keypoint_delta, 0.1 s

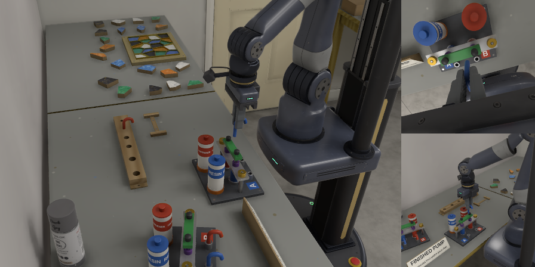R 112 629 955, -2 100 1, -29 -1 96, 9. Base. Camera 808, 1 57 82, 100 -2 0

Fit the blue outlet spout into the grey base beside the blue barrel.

R528534480500500508505501491 B500500500
